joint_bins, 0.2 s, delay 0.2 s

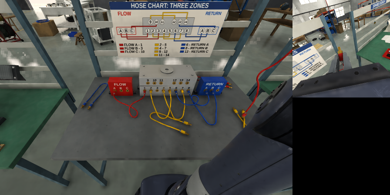R joints 51 16 45 24 47 -22, 487 -413 542, 82 -51 -26, -53 -85 0, 14. Torso joints 405. Base. Head 0 44. Camera 23 152 585, 72 0 -69, 0 -100 0

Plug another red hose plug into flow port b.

112 107 144 115 140 140 0 128 128 128 128 128 128
